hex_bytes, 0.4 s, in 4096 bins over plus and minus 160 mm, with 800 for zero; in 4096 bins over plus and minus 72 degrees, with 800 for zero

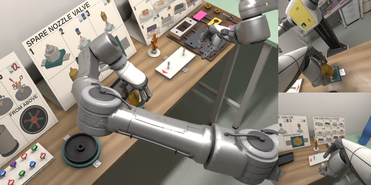R 224 845 874, -46 89 -7, -17 0 99, 19, tips 15 26 134, 17 76 135, 7 47 81, -10 44 71. L -18 967 756, 1 100 2, -91 0 42, 45, tips 14 -20 134, 26 -81 135, 7 -81 135, -10 -43 71. Camera 1887, 0 78 63, 100 0 0

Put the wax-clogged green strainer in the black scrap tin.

7FB8027FD800800800D118008008008008008008008008008008008007FA8008058047FED3A918800800800800800800800800800800800800
